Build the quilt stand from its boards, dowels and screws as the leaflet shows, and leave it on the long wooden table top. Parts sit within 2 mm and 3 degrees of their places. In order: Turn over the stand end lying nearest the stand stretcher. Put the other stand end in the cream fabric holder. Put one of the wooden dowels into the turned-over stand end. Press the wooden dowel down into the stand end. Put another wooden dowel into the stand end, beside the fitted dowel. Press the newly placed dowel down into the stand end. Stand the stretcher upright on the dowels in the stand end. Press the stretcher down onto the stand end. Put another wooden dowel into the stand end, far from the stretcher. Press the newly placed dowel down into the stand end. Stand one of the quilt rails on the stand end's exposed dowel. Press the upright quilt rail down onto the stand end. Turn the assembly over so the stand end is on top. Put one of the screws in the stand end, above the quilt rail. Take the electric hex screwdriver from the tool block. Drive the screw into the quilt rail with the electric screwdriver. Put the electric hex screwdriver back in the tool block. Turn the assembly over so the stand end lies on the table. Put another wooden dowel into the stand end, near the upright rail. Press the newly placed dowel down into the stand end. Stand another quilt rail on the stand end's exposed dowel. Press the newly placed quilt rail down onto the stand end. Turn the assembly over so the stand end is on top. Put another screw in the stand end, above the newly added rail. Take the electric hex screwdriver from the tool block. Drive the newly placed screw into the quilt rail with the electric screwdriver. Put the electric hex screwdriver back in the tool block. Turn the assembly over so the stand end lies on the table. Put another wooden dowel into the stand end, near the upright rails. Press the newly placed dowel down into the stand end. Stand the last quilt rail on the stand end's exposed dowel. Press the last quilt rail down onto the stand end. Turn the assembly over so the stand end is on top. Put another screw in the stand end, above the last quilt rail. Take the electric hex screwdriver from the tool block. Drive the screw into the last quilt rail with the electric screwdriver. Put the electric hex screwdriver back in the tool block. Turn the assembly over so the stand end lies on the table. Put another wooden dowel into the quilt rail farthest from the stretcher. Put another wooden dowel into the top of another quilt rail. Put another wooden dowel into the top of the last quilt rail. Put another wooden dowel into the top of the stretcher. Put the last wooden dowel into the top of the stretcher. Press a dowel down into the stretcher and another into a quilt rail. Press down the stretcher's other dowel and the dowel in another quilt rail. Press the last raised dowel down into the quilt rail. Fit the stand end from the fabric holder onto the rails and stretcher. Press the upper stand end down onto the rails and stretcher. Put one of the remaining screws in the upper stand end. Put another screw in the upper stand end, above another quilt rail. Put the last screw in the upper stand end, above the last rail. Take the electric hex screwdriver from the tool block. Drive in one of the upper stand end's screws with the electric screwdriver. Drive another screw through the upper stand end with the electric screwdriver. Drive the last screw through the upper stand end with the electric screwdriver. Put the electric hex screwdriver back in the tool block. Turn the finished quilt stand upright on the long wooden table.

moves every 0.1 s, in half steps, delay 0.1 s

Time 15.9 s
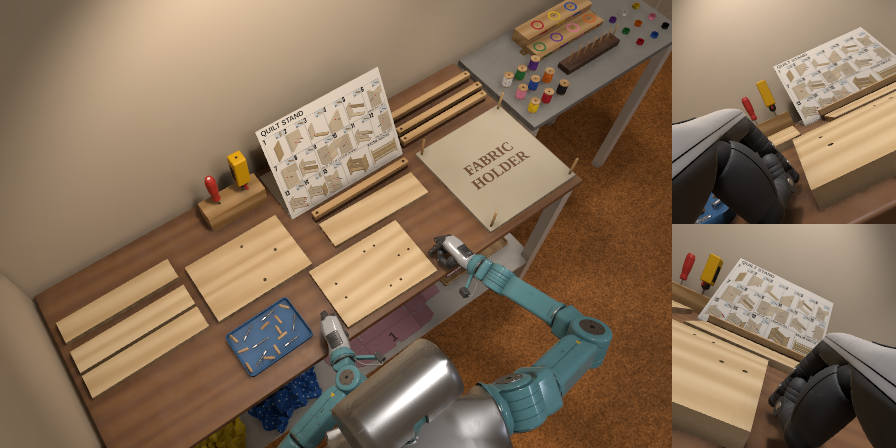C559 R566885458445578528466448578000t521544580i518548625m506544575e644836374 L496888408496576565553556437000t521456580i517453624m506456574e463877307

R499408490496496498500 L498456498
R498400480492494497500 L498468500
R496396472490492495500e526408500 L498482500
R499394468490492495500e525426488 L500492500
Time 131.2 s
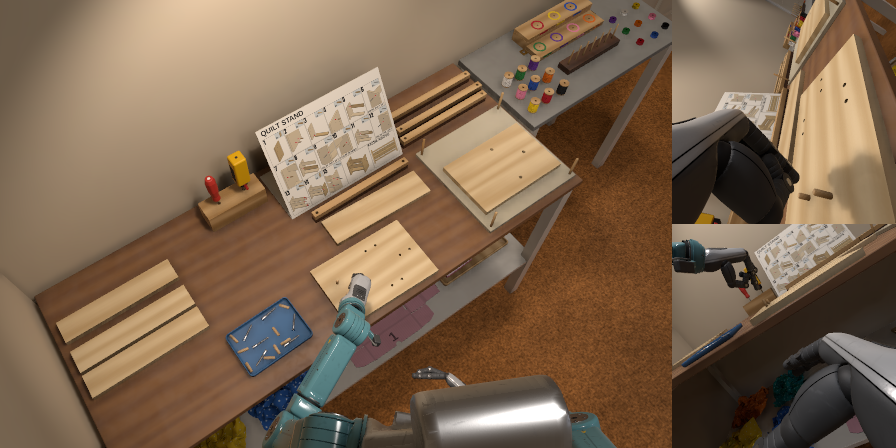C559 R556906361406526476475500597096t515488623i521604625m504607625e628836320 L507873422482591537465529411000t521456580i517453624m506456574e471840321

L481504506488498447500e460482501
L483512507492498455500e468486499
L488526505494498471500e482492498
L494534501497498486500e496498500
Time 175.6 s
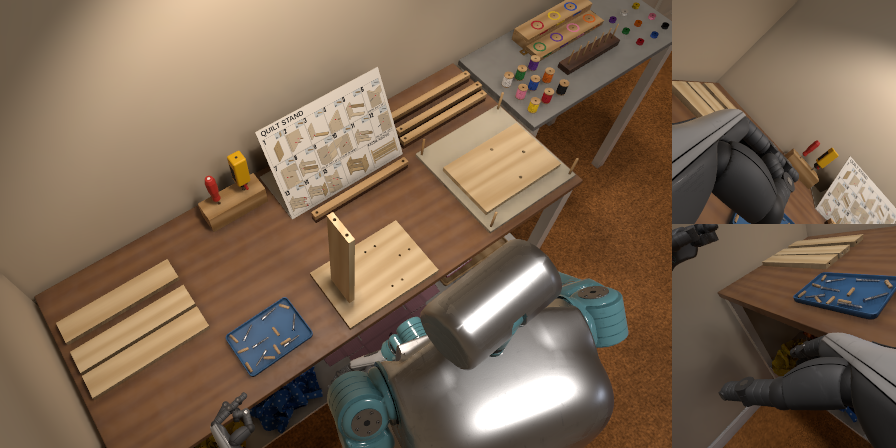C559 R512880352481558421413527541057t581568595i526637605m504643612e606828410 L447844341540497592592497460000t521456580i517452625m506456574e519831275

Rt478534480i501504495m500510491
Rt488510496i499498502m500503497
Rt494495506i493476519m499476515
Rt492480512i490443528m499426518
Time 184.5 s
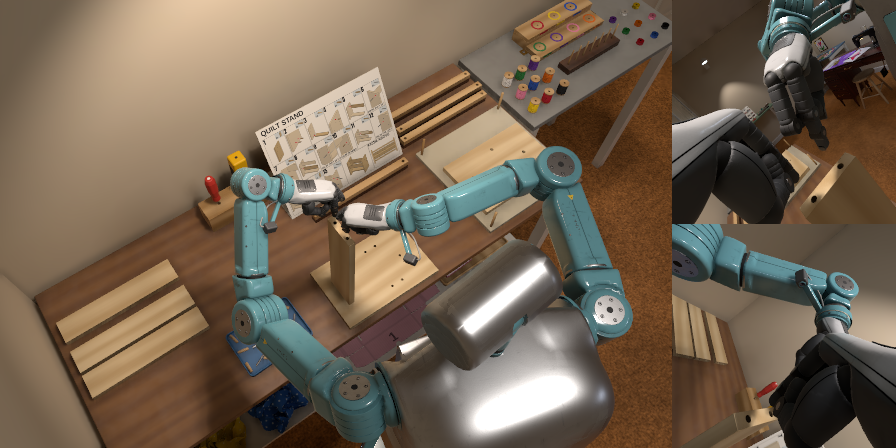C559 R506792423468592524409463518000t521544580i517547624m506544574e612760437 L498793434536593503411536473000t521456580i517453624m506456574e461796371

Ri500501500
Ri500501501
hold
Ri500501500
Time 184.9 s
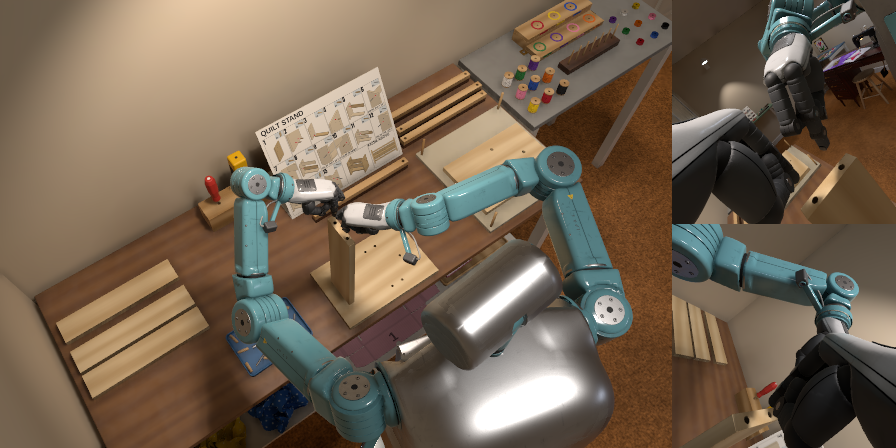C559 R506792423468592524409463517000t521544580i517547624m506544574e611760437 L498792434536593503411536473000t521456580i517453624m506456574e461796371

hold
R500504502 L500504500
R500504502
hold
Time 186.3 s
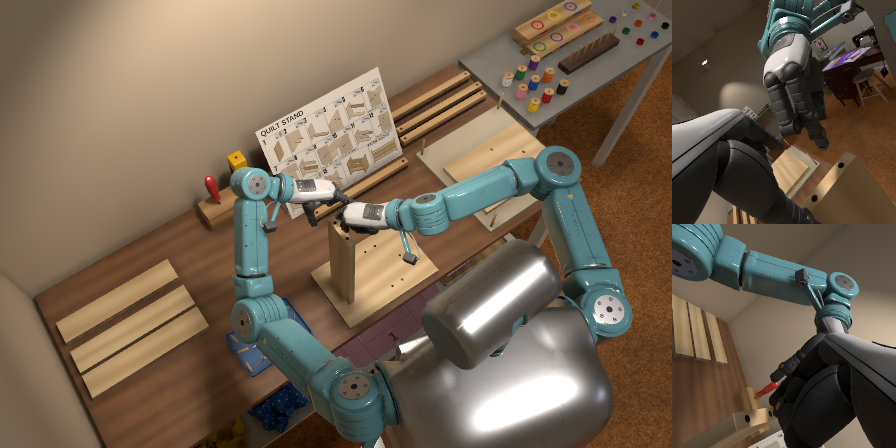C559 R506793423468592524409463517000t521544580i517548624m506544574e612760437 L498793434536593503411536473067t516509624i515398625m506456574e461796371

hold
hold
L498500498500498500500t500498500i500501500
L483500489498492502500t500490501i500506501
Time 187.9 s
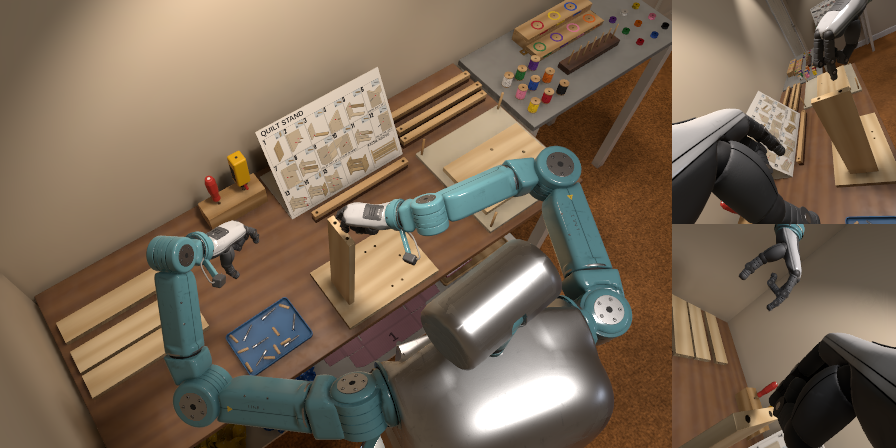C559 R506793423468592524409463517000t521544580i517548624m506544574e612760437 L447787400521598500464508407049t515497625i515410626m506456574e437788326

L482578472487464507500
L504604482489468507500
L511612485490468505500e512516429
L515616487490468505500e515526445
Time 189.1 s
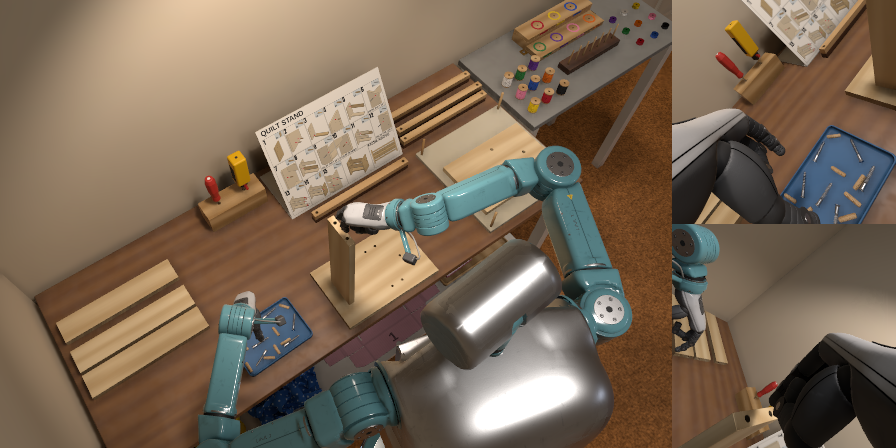C559 R506793423468592524409463518000t521544580i517548624m506544574e612760437 L451855389513598488536484408049t515497625i515410626m506456574e448808300

L513612487490468505500
L511598489492472505500
L509580491494478505500
L506556495496484504500
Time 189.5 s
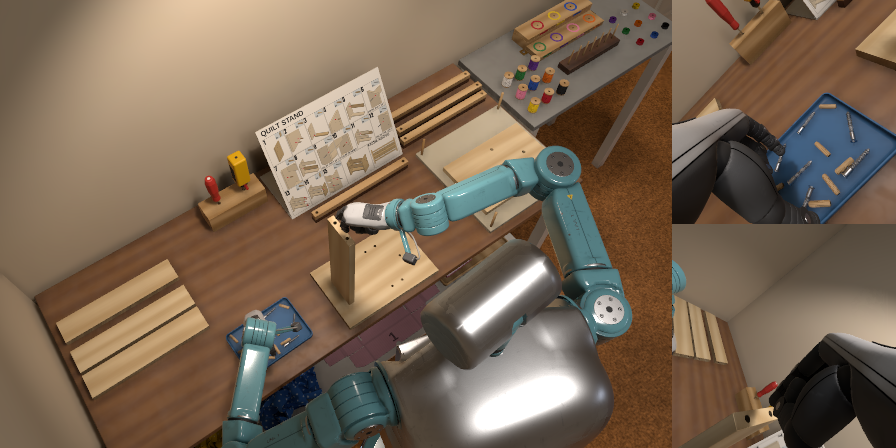C559 R506793423468592524409463518000t521544580i517548624m506544574e611760437 L453876387513598484554480419049t515497625i515410625m506456574e457820301

L504538496496490504500
L502518498
hold
hold
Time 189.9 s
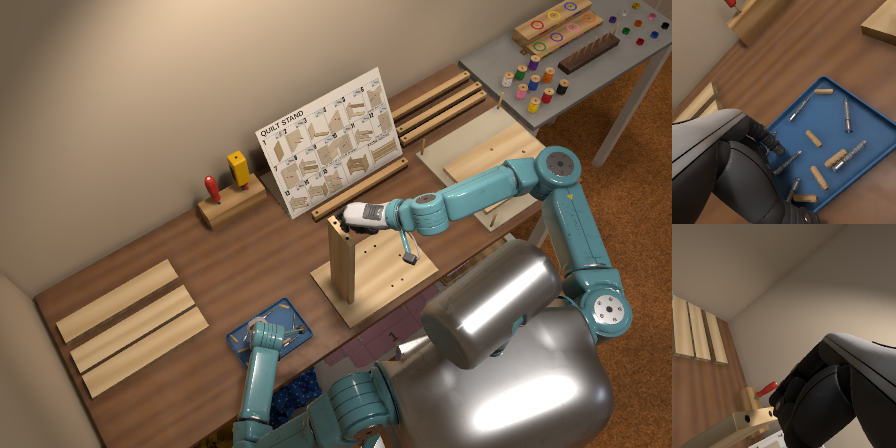C559 R506793423468592524409463517000t521544580i517548624m506544574e611760437 L454881386512598483558479421049t515497625i515410626m506456574e459823302

hold
hold
L498498500
hold
L498498500
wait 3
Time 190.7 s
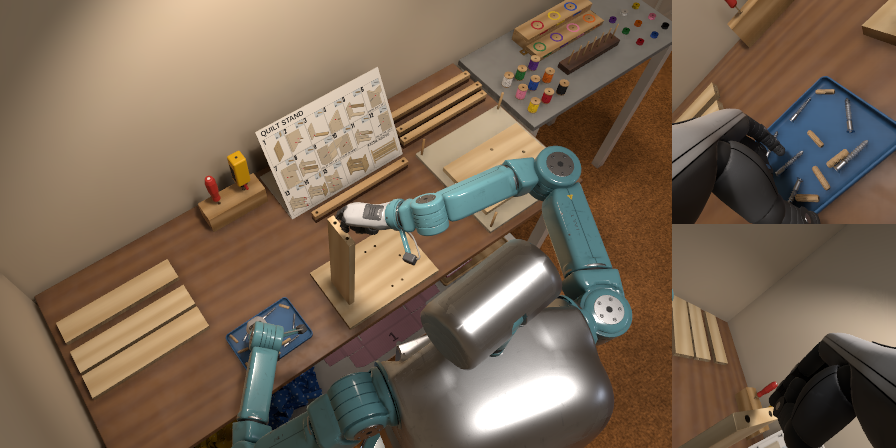C559 R506793423468592524409463517000t521544580i517548624m506544574e612760437 L454881386512598483558479421049t515497625i515410625m506456574e459823302

L500508500
L502516498
L502518498
L500516498502500500500
L500512500
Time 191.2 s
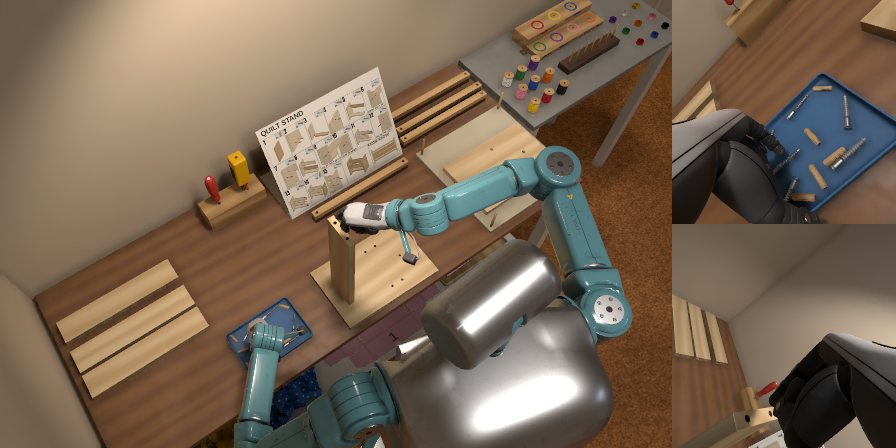C559 R506793423468592524409463518000t521544580i517548624m506544574e612760437 L454883386512598483558479421049t515497625i515410626m506456574e460824302

L500510500
L500506500
L502502496
L507500491
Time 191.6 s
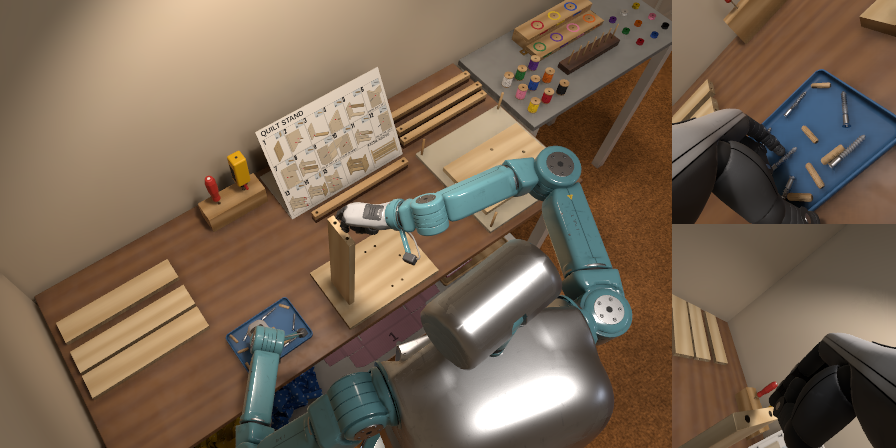C559 R506793423468592524409463518000t521544580i517548624m506544574e612760437 L454885386512598484558480421049t515497625i515410626m506456574e461824301

L511500485
L513500483
L513500483
L507498491
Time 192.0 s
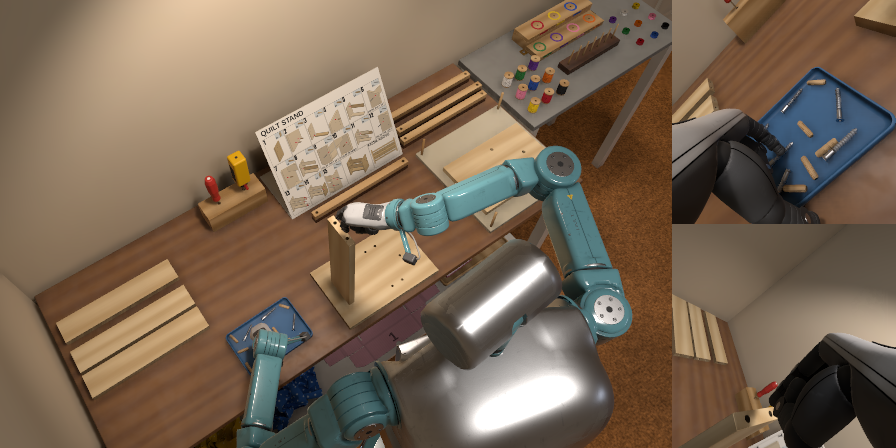C559 R506793423468592524409463517000t521544580i517548624m506544574e612760437 L456885383512598484558480421049t515497625i515409625m506456574e461823298

L502492498
L500482500
L498472502
L498464502
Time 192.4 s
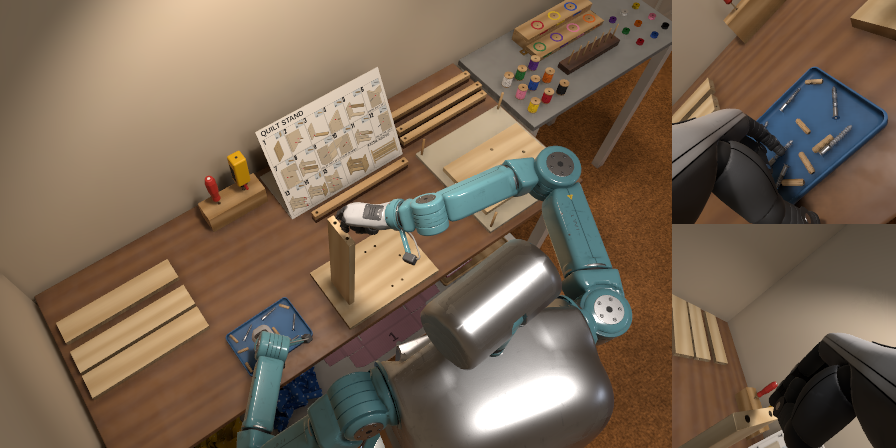C559 R506793423468592524409463518000t521544580i517548624m506544574e612760437 L457883382512598484558480421049t515497625i515409625m506456574e460822298

L498462504
L500476502
hold
hold
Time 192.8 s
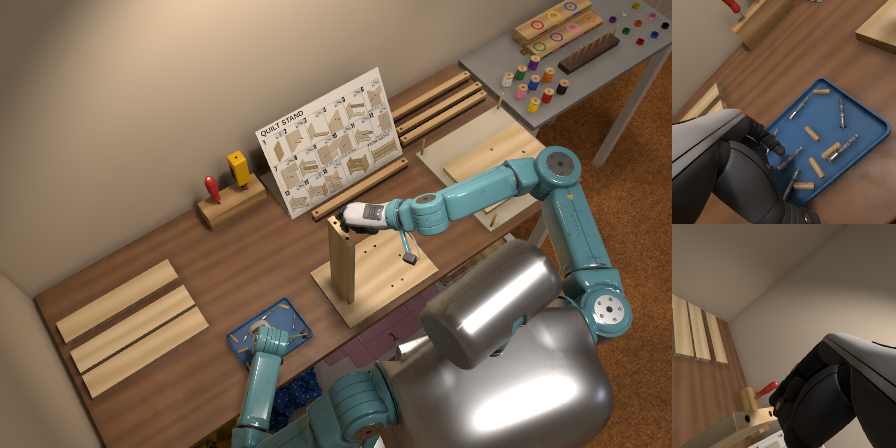C559 R506793423468592524409463517000t521544580i517548624m506544574e612760437 L457877383512598484558480421049t515497625i515409625m506456574e458821298

hold
hold
hold
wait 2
L500502504500510498500t500497497i500505493
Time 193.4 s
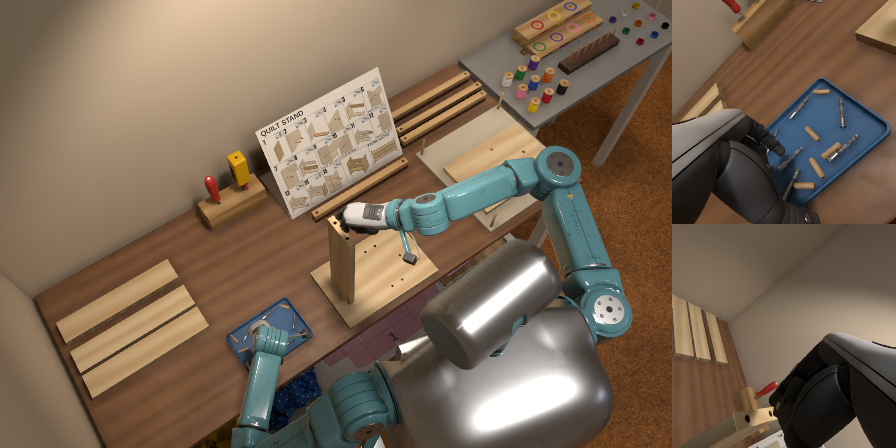C559 R506793423468592524409463517000t521544580i517548624m506544574e612760437 L457877383512598484558480421049t515497625i515409625m506456574e458821298

L501504510502522498500t500492490i500511484
L501508516506534499500t501488483i501511483
L500510518506544499500i501509489
L498510522508552499500t501490491i502510496
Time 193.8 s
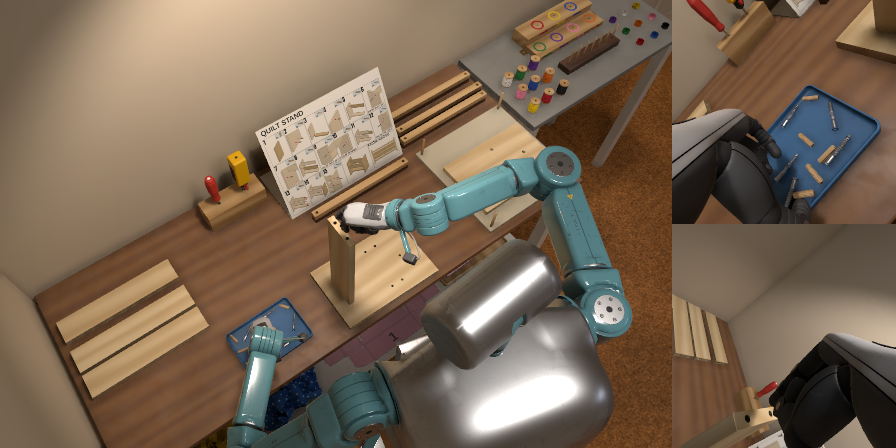C559 R506793423468592524409463517000t521544580i517548624m506544574e612760437 L457878386510598484539482410030t516485610i516423608m506456574e455818299

L498510524508556499500t500490497i501510500
L498512524508558499500t501490499i502512500
L500512524508558499500t501491499i500505500
L498512524510558499500i501505500
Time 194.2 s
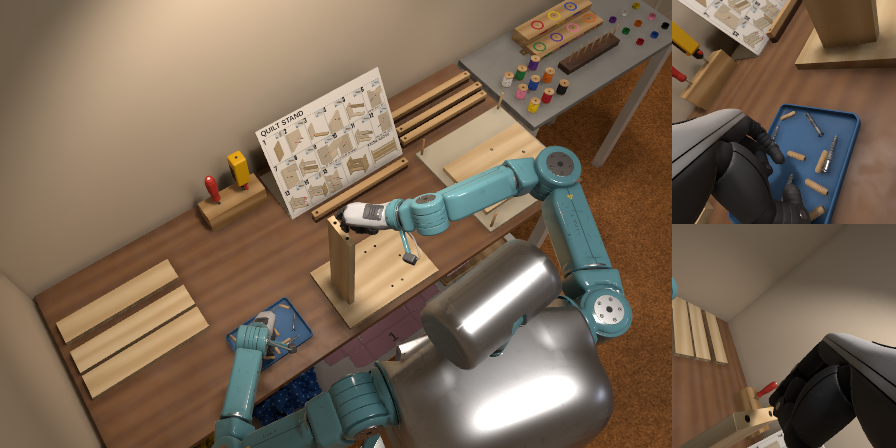C559 R506793423468592524409463518000t521544580i517548624m506544574e611760437 L456881391504599487499487401013t517473607i518435608m506456574e451813303

L498512524510558499500t500495500
L498512524508558499500t499504500i500504499
L500512524508558499500t500495497i501511495m500500498
L500510524508558499500t501499500i499500500m501500500
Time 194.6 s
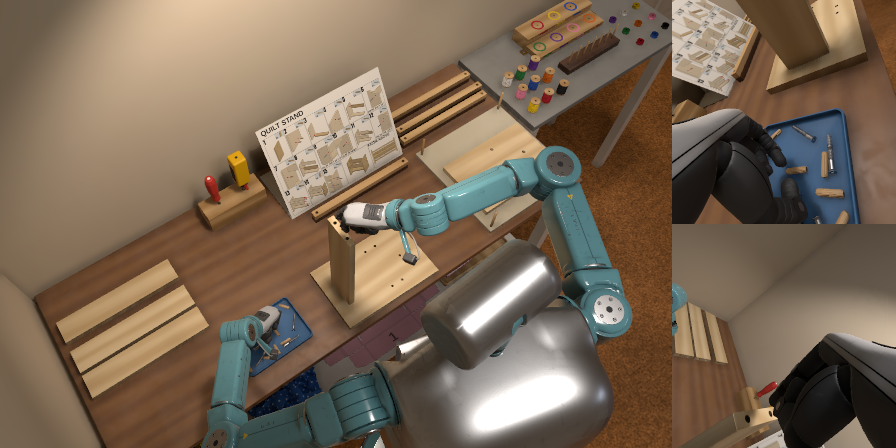C559 R506793423468592524409463518000t521544580i517548624m506544574e611760437 L456883397501600493454495411005t517469605i519443606m506457573e449814311

L500510522508558499500t501497500i500498501m500500501
L500510520508552501500t500500501i499495502
L498508518506542501500
L499506512504530500500
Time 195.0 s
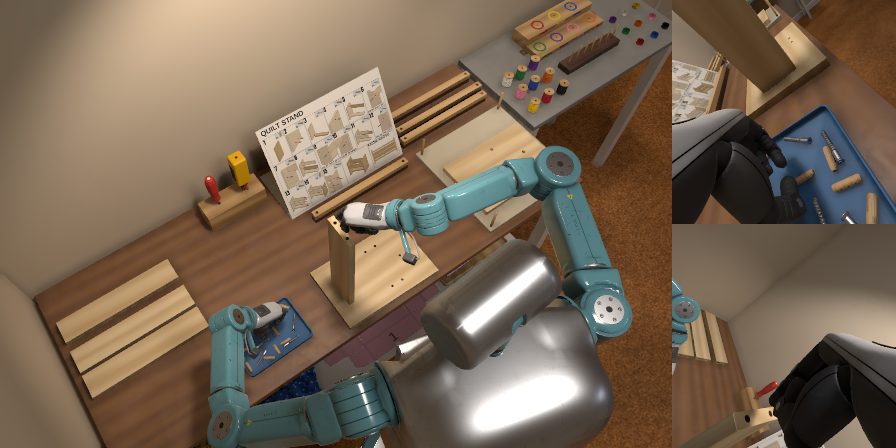C559 R506793423468592524409463518000t521544580i517548624m506544574e611760437 L456885401500600498429499430006t518468606i518438608m506457574e451817321

L499504508502520500500
hold
hold
L500500498500500500500
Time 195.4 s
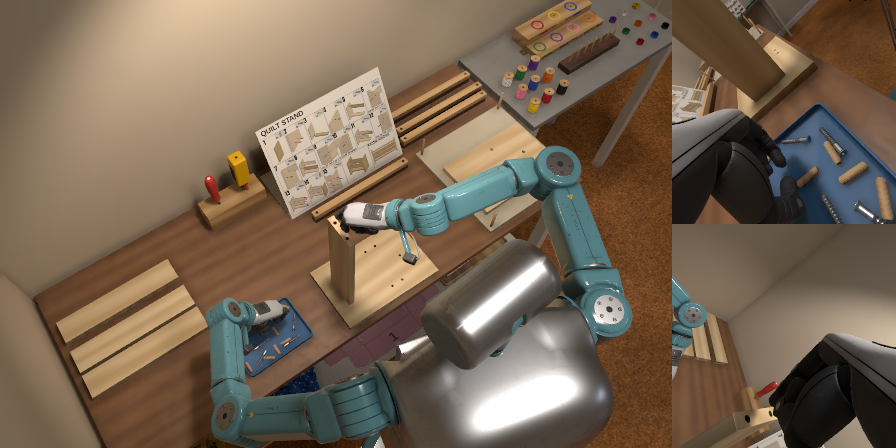C559 R506793423468592524409463517000t521544580i517548624m506544574e611760437 L456885402500600499423500437006t517468606i518438608m506457574e452818324

hold
L500500500
L500510500
L500524500
L500532500502498500500
L498532500
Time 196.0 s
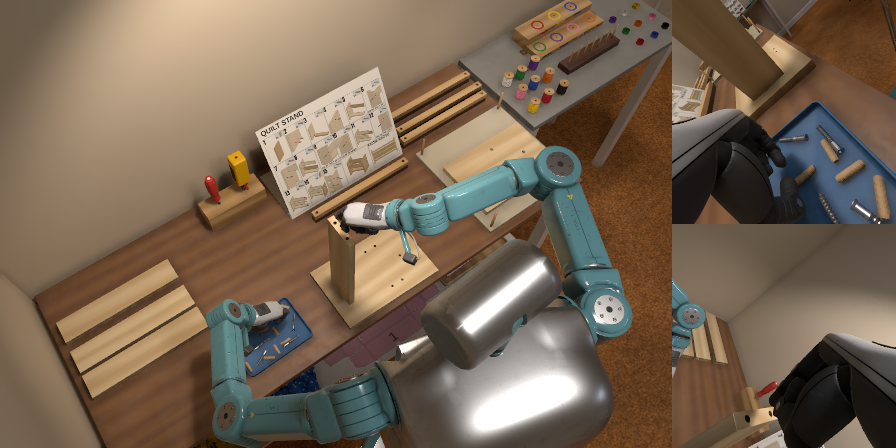C559 R506793423468592524409463518000t521544580i517548624m506544574e612760437 L456889402500600499423500437006t517468606i518438608m506457574e453819325

L498526500
L500518500
L500510500
hold
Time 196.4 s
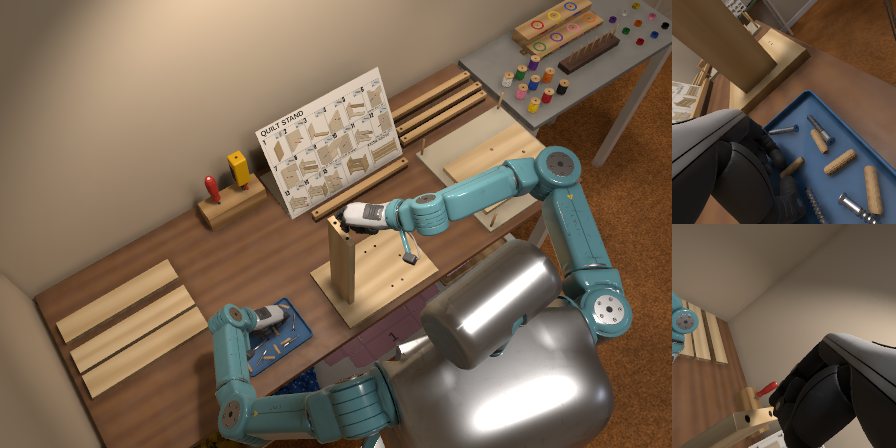C559 R506793423468592524409463518000t521544580i517548624m506544574e612760437 L456894402500600500423500436006t517468606i518438608m506457574e455821326

L500502500
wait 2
Lt500495500i500504500
hold
Li500504500
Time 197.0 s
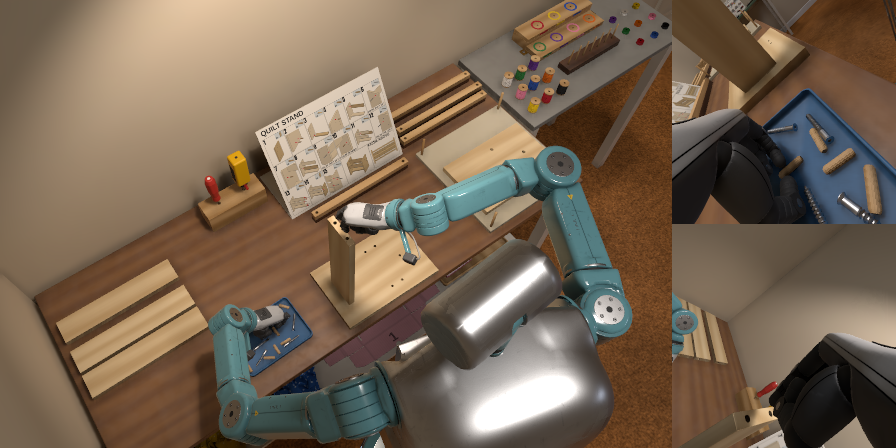C559 R506793423468592524409463518000t521544580i517548624m506544574e612760437 L456894402500600500423500436003t517466606i518440607m506457574e455821326

Li500504501
R500500500 Li500504501
Lt500499500i500504500
Lt500502500i500501500
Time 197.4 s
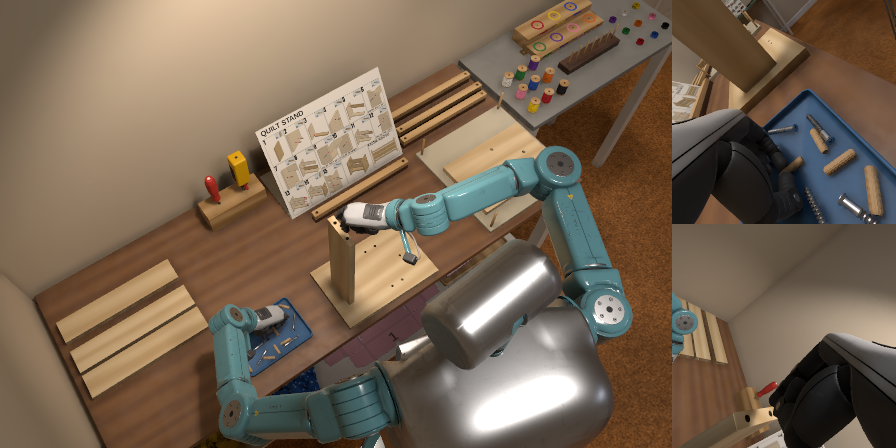C559 R506793423468592524409463517000t521544580i517548624m506544574e612760437 L456894402500600500423500436000t517463606i519444608m506457574e455821326

Lt500500499i500502499m500500499
Lt501498498i501502498m500500497
hold
L500500500i500503499m500500497
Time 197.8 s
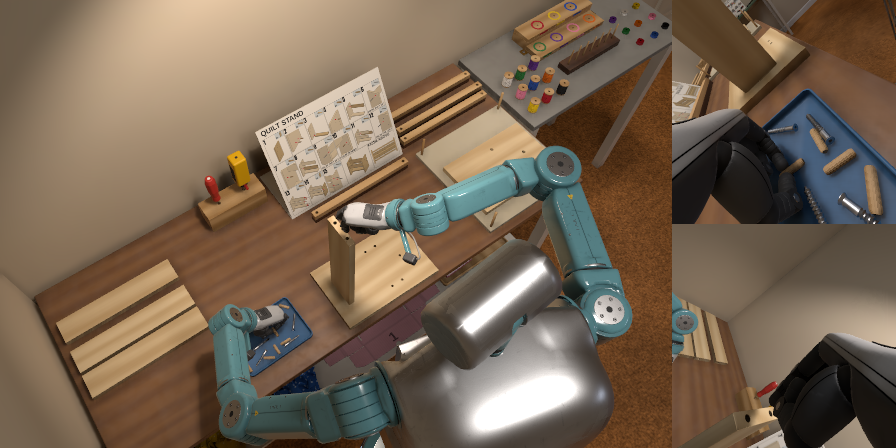C559 R506793423468592524409463517000t521544580i517548624m506544574e612760437 L456894402500600500423500436000t518464606i519445607m506457572e455821326

Lm500500497
Lm500500497
Lm500500497
Lt500497499m500500497
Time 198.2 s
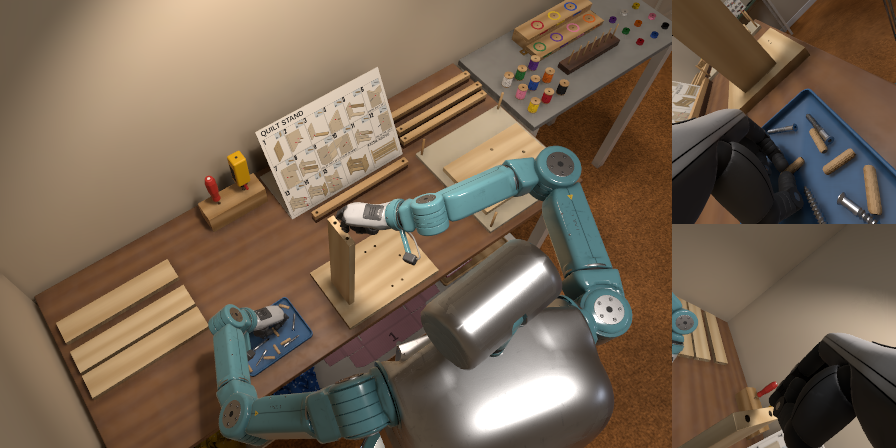C559 R506793423468592524409463517000t521544580i517548624m506544574e612760437 L456894402500600500423500436000t518464605i519445607m506457569e455821326

Lt500496499i501504498m500500497
L500496500t500493497i501507496m500499498
L500492500t501490495i502510494m500499498
L500486500m500499498
